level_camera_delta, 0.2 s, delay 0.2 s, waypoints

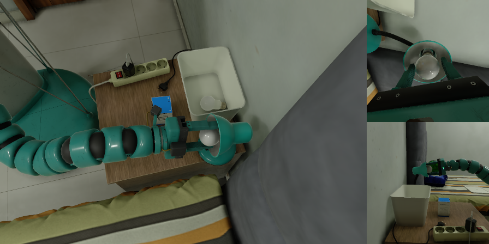R 81 656 235, 97 19 16, 12 -92 37, 65. Camera 900, 1 92 38, 100 -1 0

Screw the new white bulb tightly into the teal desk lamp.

R500500500500500500485
